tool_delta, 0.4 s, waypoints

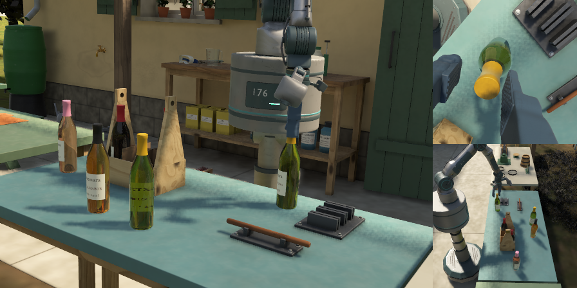R 221 294 1393, -1 100 1, -10 0 -100, 52. Base. Camera 514, 1 23 97, 100 -4 0

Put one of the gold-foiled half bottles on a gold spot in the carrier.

R500495511500500500500 B500500500
